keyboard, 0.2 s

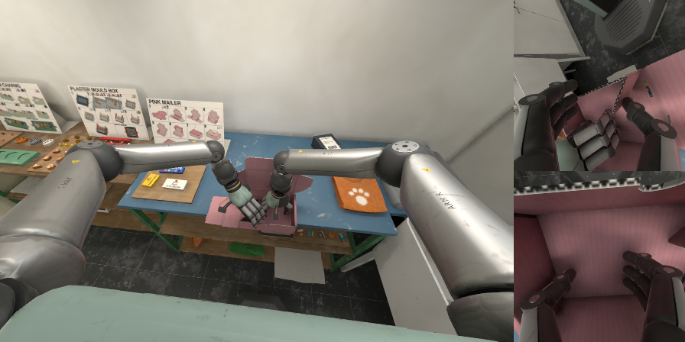R 83 700 370, 0 100 1, -100 -1 10, 71, tips 0 -45 145, 23 42 146, 0 43 146, -23 44 146. L -19 645 314, 43 81 -40, -59 59 56, 66, tips 0 43 145, 23 -41 147, 0 -41 147, -23 -41 147. Base. Head 6 49. Camera 1540, 0 76 66, 100 0 0

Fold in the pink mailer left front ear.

L> d4 s11 e7 x1
